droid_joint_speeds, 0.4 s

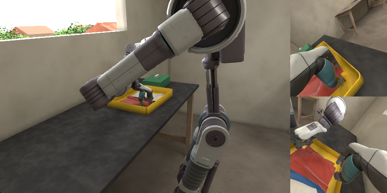R joints 39 71 -44 97 107 -64 -67, 547 -426 152, 0 0 -100, 24 97 0, 29, tips 21 34 153, 30 83 154, 6 83 154. L joints 61 6 -92 93 80 -57 -42, 356 -299 40, -2 -1 -100, 53 85 -2, 24, tips 22 -27 153, 22 -88 155, 9 -55 92. Torso joints 570. Base. Camera -16 906 565, 28 -90 -35, -96 -29 -3

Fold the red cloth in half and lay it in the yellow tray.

[0.00, 0.00, 0.00, 0.00, 0.00, 0.00, 0.00, 0.76, 0.000, 0.000, 0.000, 0.000, 0.000, 0.000, 0.000, 0.000, 0.000, -0.02, 0.00, -0.01, -0.03, -0.01, 0.02, -0.03, 0.80, 0.000, 0.000, 0.000, 0.000, 0.000, 0.000, 0.000, 0.000, 0.000, 0.000, 0.000, 0.000, 0.000]
